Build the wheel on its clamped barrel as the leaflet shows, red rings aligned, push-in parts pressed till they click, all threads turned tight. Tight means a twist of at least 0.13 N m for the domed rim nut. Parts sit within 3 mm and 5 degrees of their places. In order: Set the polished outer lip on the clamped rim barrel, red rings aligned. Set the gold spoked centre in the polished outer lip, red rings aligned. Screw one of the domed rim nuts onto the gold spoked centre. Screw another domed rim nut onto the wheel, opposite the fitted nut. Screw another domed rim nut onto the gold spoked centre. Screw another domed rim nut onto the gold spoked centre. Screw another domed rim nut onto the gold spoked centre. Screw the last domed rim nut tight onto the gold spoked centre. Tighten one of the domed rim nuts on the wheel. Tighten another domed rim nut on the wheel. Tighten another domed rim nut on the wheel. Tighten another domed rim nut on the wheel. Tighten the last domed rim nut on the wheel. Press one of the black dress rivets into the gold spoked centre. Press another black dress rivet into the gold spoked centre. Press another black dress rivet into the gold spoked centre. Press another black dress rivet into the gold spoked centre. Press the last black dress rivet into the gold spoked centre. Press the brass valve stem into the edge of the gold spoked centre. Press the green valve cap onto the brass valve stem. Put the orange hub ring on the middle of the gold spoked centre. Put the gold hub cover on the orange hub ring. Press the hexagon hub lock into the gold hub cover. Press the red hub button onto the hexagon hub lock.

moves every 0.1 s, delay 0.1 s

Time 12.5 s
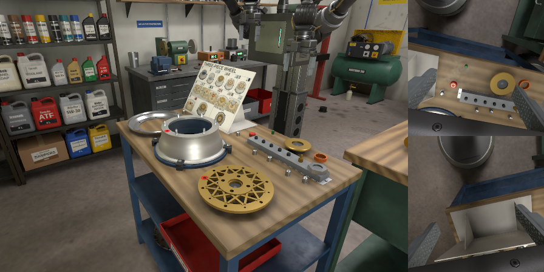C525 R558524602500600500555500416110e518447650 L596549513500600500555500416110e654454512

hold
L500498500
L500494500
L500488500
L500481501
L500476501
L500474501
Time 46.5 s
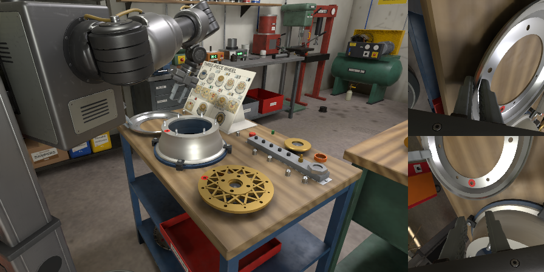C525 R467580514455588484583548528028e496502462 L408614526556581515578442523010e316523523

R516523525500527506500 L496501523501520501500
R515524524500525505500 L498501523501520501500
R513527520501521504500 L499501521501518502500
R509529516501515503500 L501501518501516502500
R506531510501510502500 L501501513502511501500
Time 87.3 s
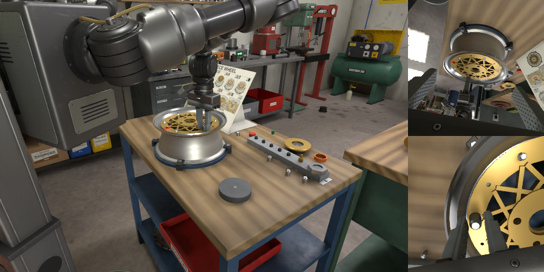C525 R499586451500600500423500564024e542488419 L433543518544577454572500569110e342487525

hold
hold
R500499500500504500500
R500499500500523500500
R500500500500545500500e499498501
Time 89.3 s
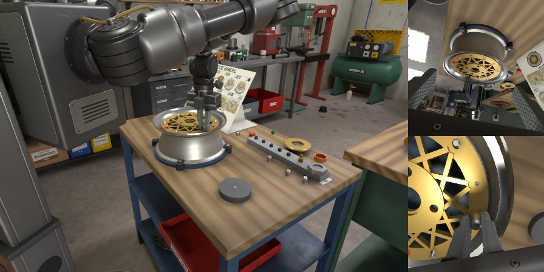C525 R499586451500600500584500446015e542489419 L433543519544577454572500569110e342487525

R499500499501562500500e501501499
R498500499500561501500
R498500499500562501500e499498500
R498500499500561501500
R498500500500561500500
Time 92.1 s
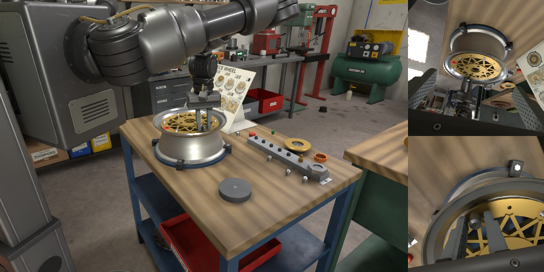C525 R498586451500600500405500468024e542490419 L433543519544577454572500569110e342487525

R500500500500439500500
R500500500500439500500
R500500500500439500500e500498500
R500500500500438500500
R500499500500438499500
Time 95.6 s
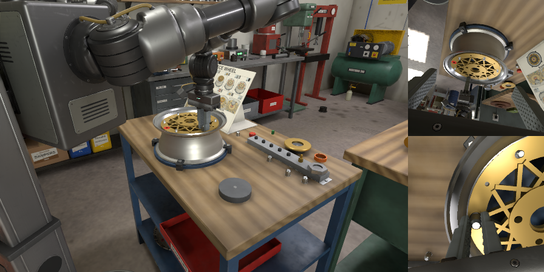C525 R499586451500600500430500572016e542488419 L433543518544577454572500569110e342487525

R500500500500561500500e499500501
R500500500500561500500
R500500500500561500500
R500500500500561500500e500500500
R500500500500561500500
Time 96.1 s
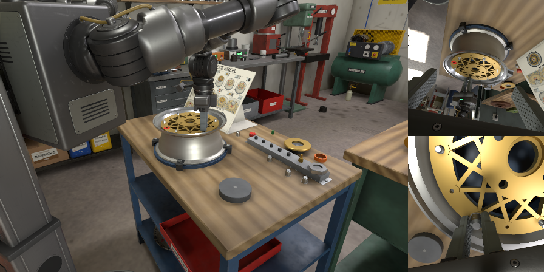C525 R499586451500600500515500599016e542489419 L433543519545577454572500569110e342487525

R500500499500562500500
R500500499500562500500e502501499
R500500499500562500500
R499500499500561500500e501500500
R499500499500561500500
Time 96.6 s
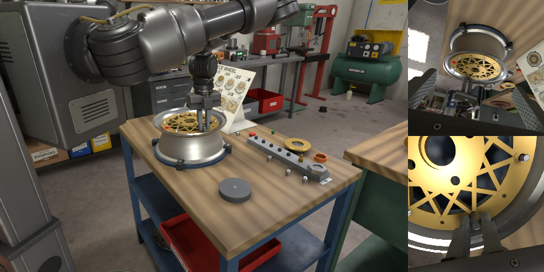C525 R499586451500600500593500537016e542489419 L433543519544577454572500569110e342487525

R499500499500561500500e500499500
R499500499501561500500
R499500499501562500500e500499499
R499500499500561500500
R499500499500561501500
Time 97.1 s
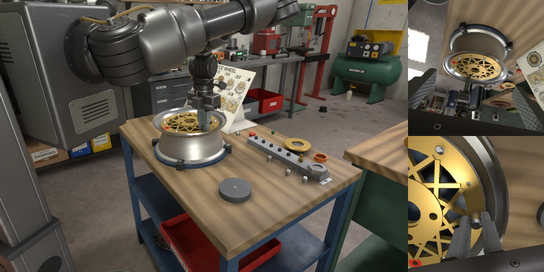C525 R499586451501600500571500430016e542489419 L433543519544577454572500569110e342487525

R499500499500562501500e501501499
R499500499500562501500
R499500499500562500500
R499500500500561500500e501500500
R499500500500561501500
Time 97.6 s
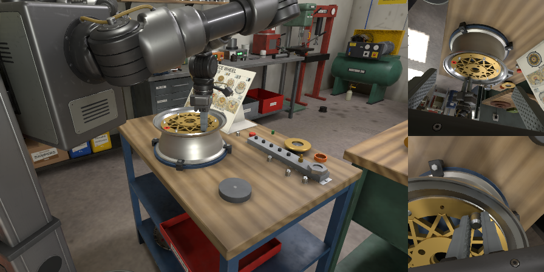C525 R499586451500600500485500401016e542490419 L433543519544577454572500569110e342487525

R499500500500562501500
R499500500500561500500e499500501
R499500500500561500500
R499500500500561500500
R499500500501561500500e501501499
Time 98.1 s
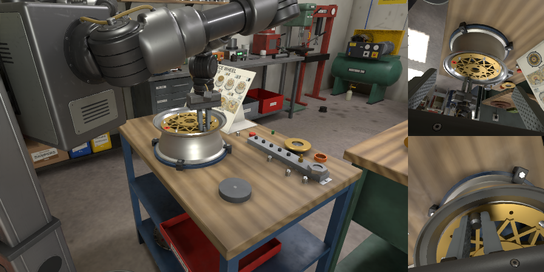C525 R499586451500600500404500473016e542490419 L433543518544577454572500569110e342487525

R499500500501549500500
R499500500500527500500
hold
hold
hold
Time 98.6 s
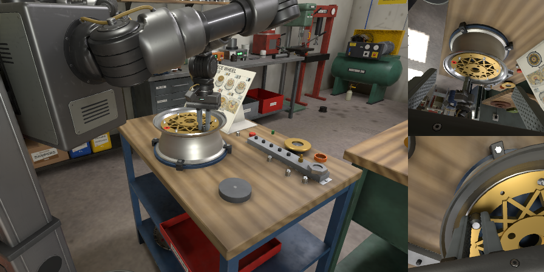C525 R499586451500600500404500527016e542490419 L433543518544577454572500569110e342487525

R499500500500500500510 L501503502501502501460
R499500500500500500508 L502507505502505503460
L505513510505509505460
R501498500 L508519515508513507460
R501494500 L511524519512516508460
R502488499 L512527522513519508466
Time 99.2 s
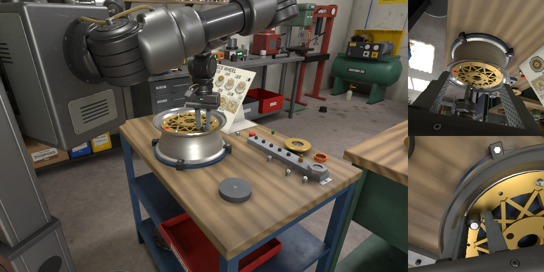C525 R498586451500600500404500527024e542490419 L435547522535582454579500561065e353484524

R505482497500496500500 L512528524515520508500
R509478495500491500508 L512529525516520507500
R518481491500482500500 L513529525516520506500
R526487488500475500500e512494469 L513529526517520505500
R535496485500467500500e515500463 L514528527517521504500
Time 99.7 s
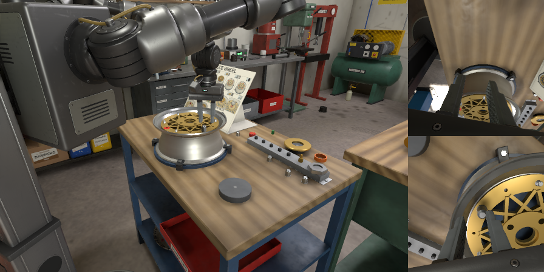C525 R502578449500600500401500516032e544485412 L441561534511594468595500532031e382481515

R540503482500463500500e516506461 L515528527517521503500e537519484
R541509481500461500500e515512460 L516528527517520502500e531525488
R541511481500460500500e513513462 L516529527518520501500e524528492
R541512482500460499500 L516529528518520499500e515528497
R540513482500460499500 L516529528517521498500e510526499
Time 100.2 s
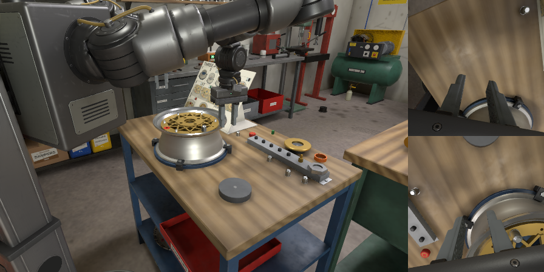C525 R521579441499600500410499456032e551488393 L448575547500600494600500497031e401490507

R539515482500460499500 L517528527517521497500e505527502
R539516482500460499500 L518527527517520496500e499526506
R539516482500460499500 L519527527516520494500e494524508
R539516482500460499500 L519527527516520493500e489526511
R539516482500460500500 L519527526515520492500e486525513
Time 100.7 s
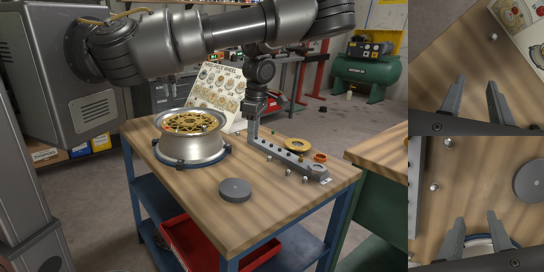C525 R541587432500600500458500409032e555495377 L457588560508598521593500463031e403503508

R540516482500460499500e502511480 L519527526515520491500e484525512
R540516482500459499500e502512482 L520527525514520490500e484528510
R539515483500460499500e501512485 L519525523513519489500e484530510
R538517482500460500500 L515526519510516490500
R539517482500460499500e500513490 L512523515508513492500
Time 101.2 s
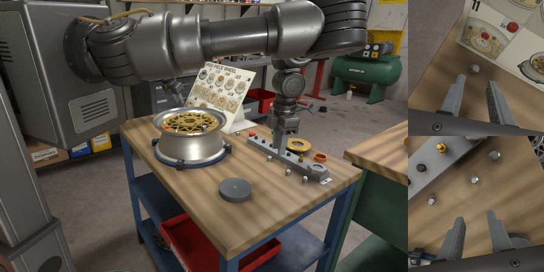C525 R560595423500600500524500403032e555502368 L466601572531588536575501434031e398517512

R538517483500462499500e501513492 L508517510505508494500
R534519484500466499500e501515496 L505512505503504496500e498519499
R526520488500473500500e501513501 L502505502
R517521492500481499500e501512502
R509516496500490499500e501511501
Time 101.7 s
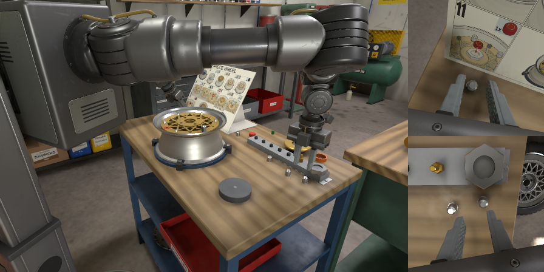C525 R577604415499600500575500433032e556508365 L470609576543582538566500425031e396527512

R503511499
R500506499
hold
R500500500
hold
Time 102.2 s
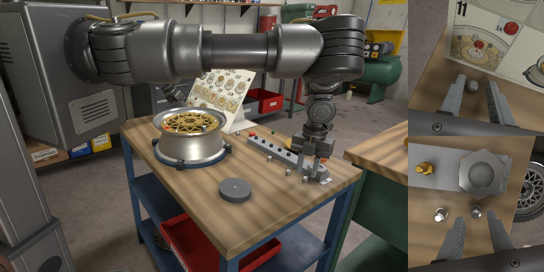C525 R580609414500600500580500440032e556511366 L470609576543582538566500425031e395527513

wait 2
R500502500 L500503501
R500506500 L499506501
R500511500 L499512501
R500514501 L500514501
R500513500 L500514500
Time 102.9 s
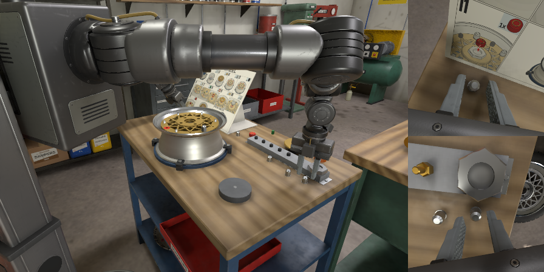C525 R580611414500600500580500440032e556512366 L470611577543582538566500425031e396530512

R500510500 L500510500
R499505499 L500505500
hold
R499500500
R500500500500499500468 L499500500500500500468
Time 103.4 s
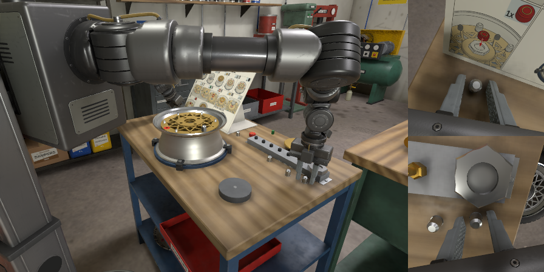C525 R580616414500600500580500440032e556514368 L470615577543582538566500425031e399534509

hold
hold
L500500500
hold
hold
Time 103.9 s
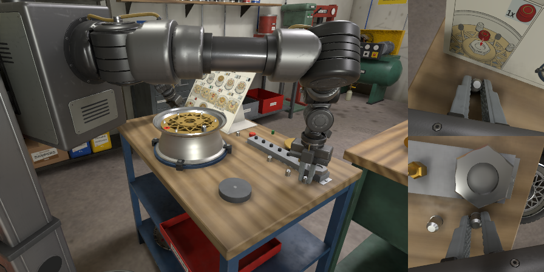C525 R580616414500600500581500441016e556514368 L470615577543582538566500425016e398534509

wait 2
L500494500
L500487499
L500476494
L500468486499501500500
L500463475
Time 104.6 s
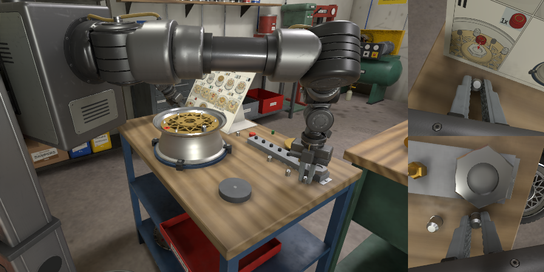C525 R580616414500600500581500441016e556514368 L470611576543582539566500425016e396529512

L500462464499502500500
L500465454
L501467448500502501500
L502469446500502501500
L502469446500503501500e496467499
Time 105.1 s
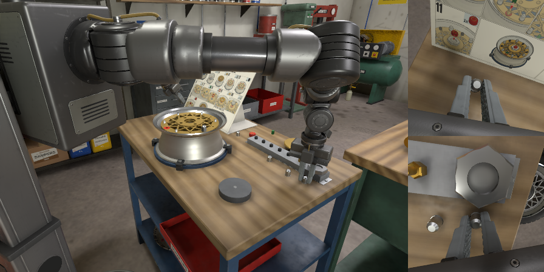C525 R580616414500600500581500441016e556514368 L470593558544582537565500424016e385510520

L501470446499502500500
L501470446499502500500
L501470445499502500500
L502471445
L502476444500502501500
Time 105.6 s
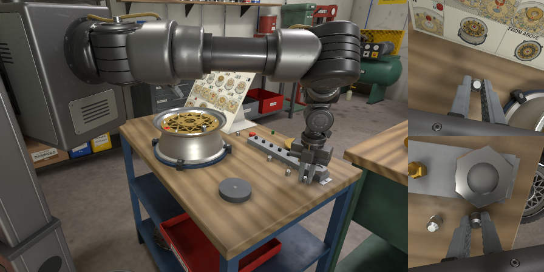C525 R580616414500600500581500441016e556514368 L471580534545582536562500422016e384496518

L502481443500502501500e520477484
L502489442500502501500e524482482
L501496444499502501500e527488481
L501507452e526498483
L501515463500501500500
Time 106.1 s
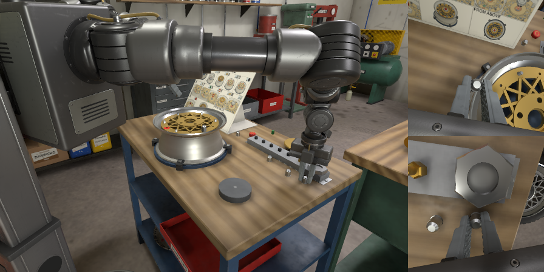C525 R580616414500600500581500441016e556514368 L471570507546582534559500420016e394486511

L500524477500501500500
L500525488
L500521496
L499514499
L499507500
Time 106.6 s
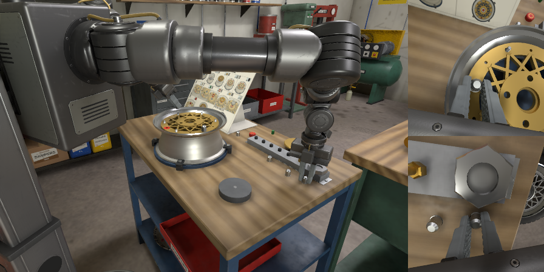C525 R580616414500600500581500441016e556514368 L472580493547582533558500419016e401492507

hold
hold
L500502500
L500503500
L501506500
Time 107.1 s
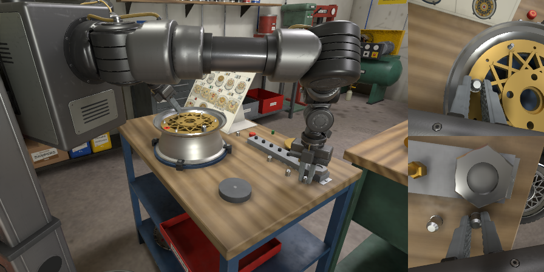C525 R580616414500600500581500441016e556514368 L472582493547582533558500419016e402494508

L501507500
L500507500
L499505500
L499503500
hold
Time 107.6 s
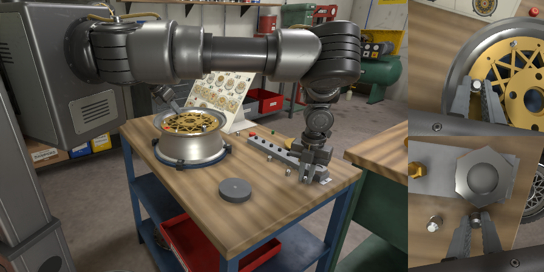C525 R580616414500600500581500441016e556514368 L472585493547582533558500418016e402496508

hold
L500501500500500500510
hold
hold
hold
hold
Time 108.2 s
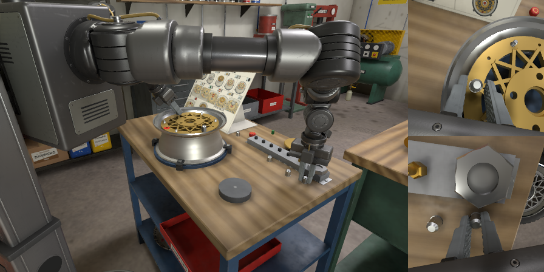C525 R580616414500600500581500441016e556514368 L472585493547582533558500418026e402497508

hold
L499499500499498502500
L499499500496494505500
L500500500492488509500
L500500500488482513500
L500500499485479516500
L499499499482478516500
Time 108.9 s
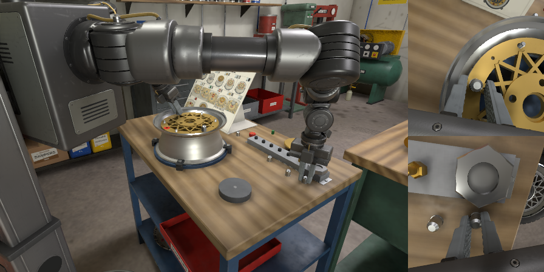C525 R580616414500600500581500441016e556514368 L472585493536588531566499425026e406496504

L499500499483473512500e515497485
L498500500486465508500e515492483
L499499500490456504500e516493482
L499499500493449502500e513497485
L500500499496445500500e510499488
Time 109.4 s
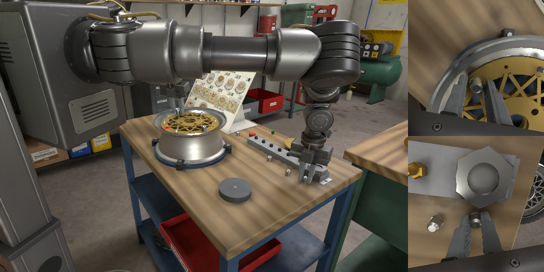C525 R580616414500600500581500441016e556514368 L472585493506599515594500465026e414494497

L500500500497443499500e508501491
L499500500497443499500e505503495
L499500500497443498500e503504498
L499500500497442498500e499503502
L499500500498442497500e496501505
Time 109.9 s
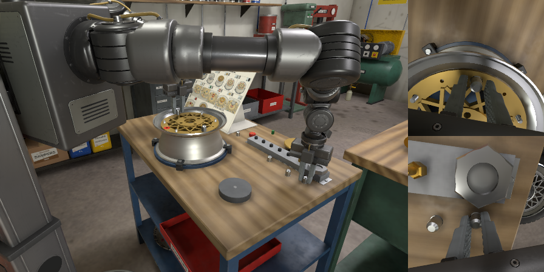C525 R580616414500600500581500441016e556514368 L472585492495600507583500556026e417495493

L500500501499443497500e493502508
L500500500499443496500e492500509
L500500500500448496500
L499499500500459497500
L499500500500473498500e496502505
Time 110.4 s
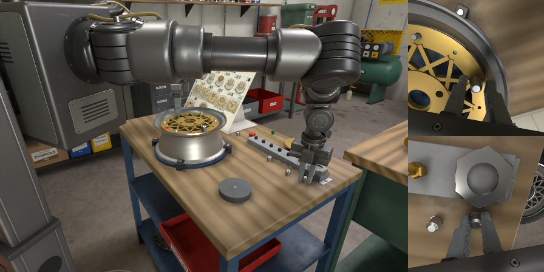C525 R580616414500600500581500441016e556514368 L472585493499600500492500600026e415496496

L500500500
L500500500500497500500
hold
hold
hold
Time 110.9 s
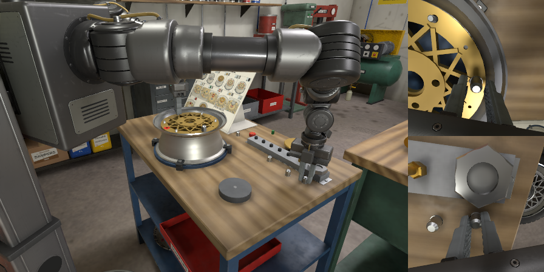C525 R580616414500600500581500441016e556514368 L472585492500600500468500595026e414496497

hold
L499499500500500500474
hold
hold
L500500500
L500500500500504500500
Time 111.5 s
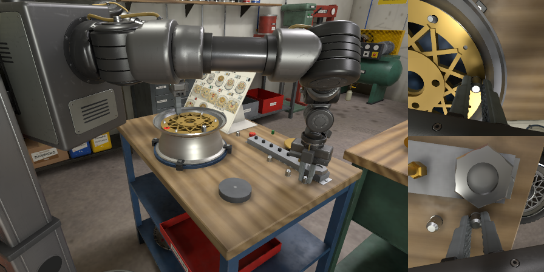C525 R580616414500600500581500441016e556514368 L472585493500600500468500595016e414496498

L500500500500522500500
L500500500500543500500
L500500500500556500500
L500500500500559500500e502484493
L500500500500560500500
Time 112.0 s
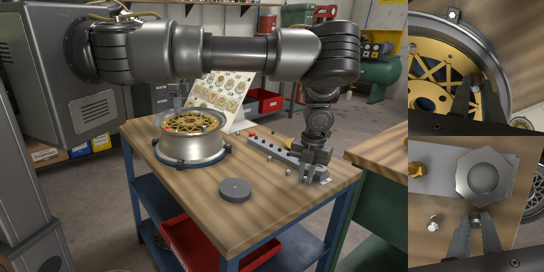C525 R580616414500600500581500441016e556514368 L472585493500600500525500597016e414493496

L500500500500560500500
L500500500500559500500e502495496
L500500500500559500500e500499499
L500500500500559500500e500502501
L500500500500560500500e500502501
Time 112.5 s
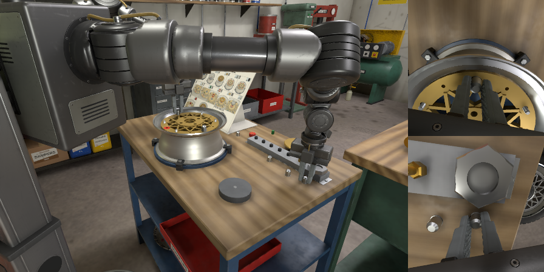C525 R580616414500600500581500441016e556514368 L472585493500600500596500530016e415488494

L500500500500560500500e500500500
L500500500500560500500e501500499
L500500500500559500500e500500500
L500500500500560500500e501499499
L499500500500559500500e501499499
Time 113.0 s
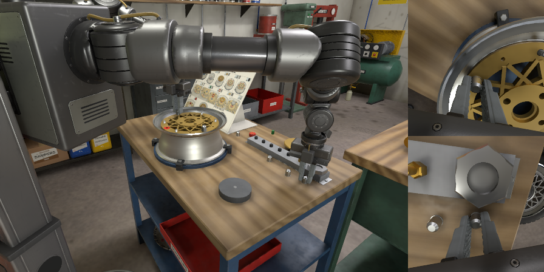C525 R580616414500600500581500441016e556514368 L472585493500600500576500434016e414489494

L499500500500559500500e501501500
L499500500500560501500e500501500
L499500500500560501500e501500499
L499500500500559500500e501499499
L499500500500559500500e500502501
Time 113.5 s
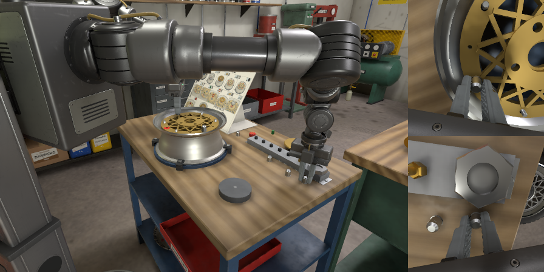C525 R580616414500600500581500441016e556514368 L472585493500600500494500400016e415488494

L499500500500560500500e501502500
L499500500500559500500e501500499
L500500500500560500500e501499499
L500500500500559500500
L500500500500559500500
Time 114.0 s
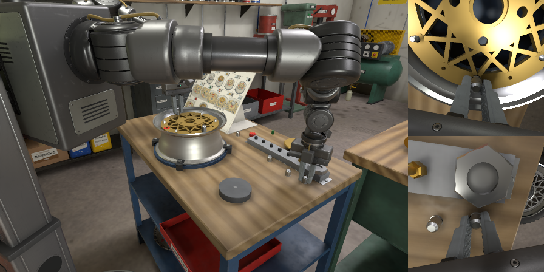C525 R580616414500600500581500441016e556514368 L472585492500600500408500461016e415488494

L500500500500556500500
L500500500500537501500
L500500500500516501500
L500500500500503500500
hold
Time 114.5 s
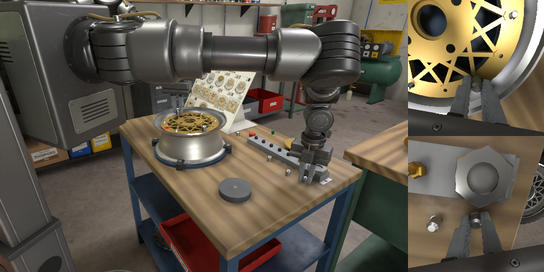C525 R580616414500600500581500441016e556514368 L472585492500600500403500523016e416484491

hold
hold
L500500500500500500510
L500500500500500500508
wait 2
L499500500500487500500
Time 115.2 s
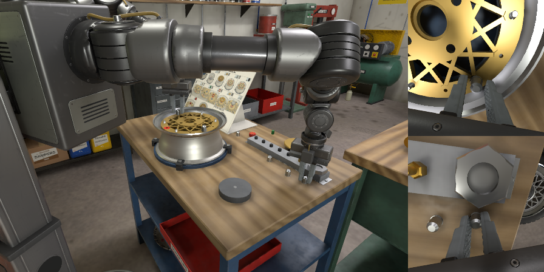C525 R580616414500600500581500441016e556514368 L472585492500600500403500523025e416484491

L499500500500465500500
L499500500500447500500
L500500500500440500500
L500500500500439500500
L500500500500438500500
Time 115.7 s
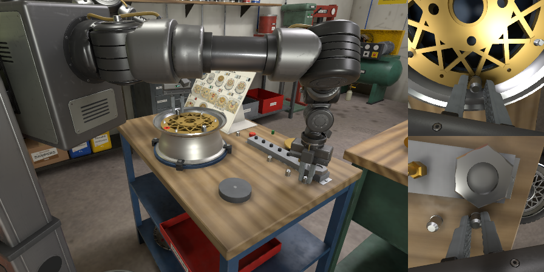C525 R580616414500600500581500441016e556514368 L472585492500600500407500464024e415488494

L499500500501439500500
L500500500501438500500
L500500500500439500500
L500500500500439500500e499509503
L499500500500439500500e500500500
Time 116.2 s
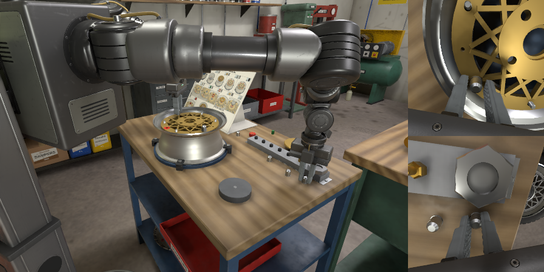C525 R580616414500600500581500441016e556514368 L472585493500600500474500403024e414496497

L499500500500439500500e500496499
L499499499500439500500e500499500
L500499500501439500500e500501500
L500500500501439500500e501500499
L500500500500438500500e500500500
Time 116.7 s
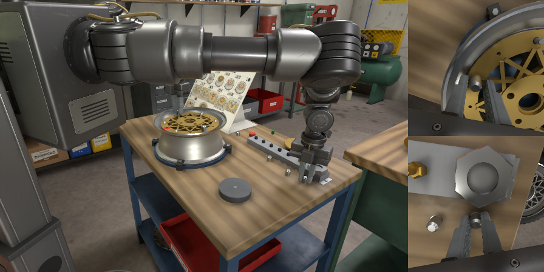C525 R580616414500600500581500441016e556514368 L472585492500600500578500437024e414496498

L500500500500438500500e500500500
L499500500500439500500e500500500
L499500500500439500500e500500500
L499500500500438500500e500500500
L500500500500438500500e500501500
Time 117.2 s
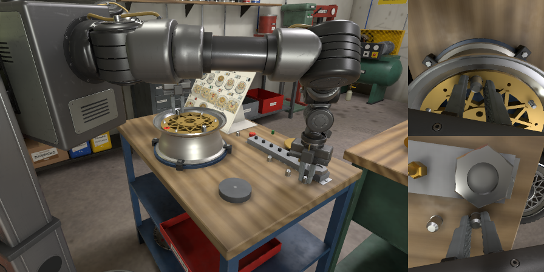C525 R580616414500600500581500441016e556514368 L472585492500600500597500526024e414496498

L500500500500439500500e500501500
L500500500500439500500e500500500
L500500500500439500500e500500500
L500499500500439500500e500500500
L499500500500439500500e500500500
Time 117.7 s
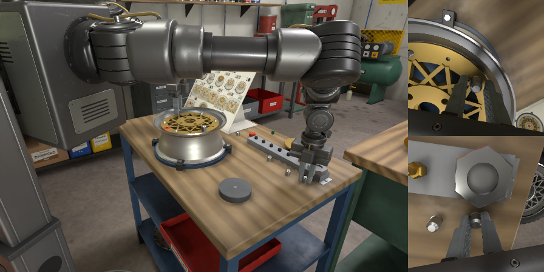C525 R580616414500600500581500441016e556514368 L472585493500600500516500599024e414497497

L499500500500438500500e499501501
L499500500500438500500
L500500500500451500476
L500500500500473500500
hold
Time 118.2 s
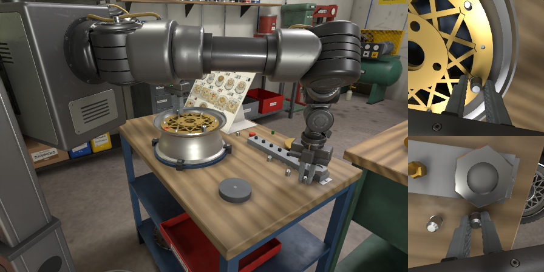C525 R580616414500600500581500441016e556514368 L472585492500600500425500566024e413499498

hold
hold
hold
L500500500500513500500
L500500500500535500500
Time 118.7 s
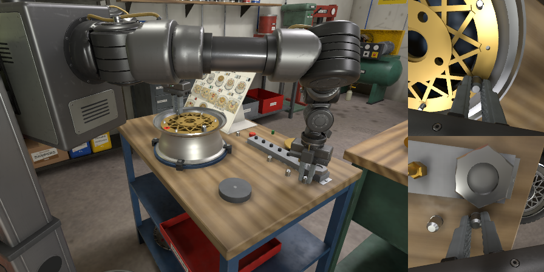C525 R580616414500600500581500441016e556514368 L472585493500600500421500561015e414500498

L500500500500553500500e501486496
L500500500500561500500
L500500500500561500500
L500500500500561500500
L500500500500561500500e502483492
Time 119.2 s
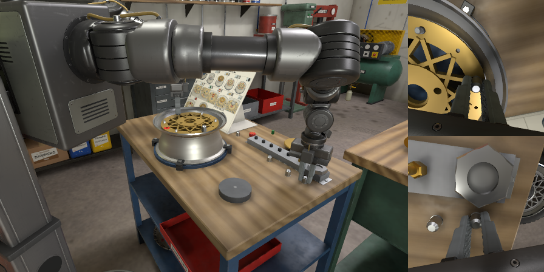C525 R580616414500600500581500441016e556514368 L472585493500600500500500600015e414494497

L500500500500561500500
L500500500500562500500e501490495
L500500500500562500500e501499499
L500500500500562500500e500502501
L500500500500561500500e501502500
